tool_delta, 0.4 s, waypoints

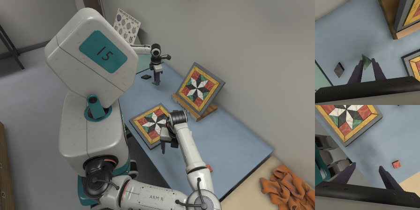R 64 798 419, 0 100 1, 98 0 -18, 90. L -23 858 1008, 0 100 1, 30 1 -95, 33. Camera 927, -2 74 67, 100 2 0

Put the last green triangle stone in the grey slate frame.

R494503497500499500500 L486604498499500551495
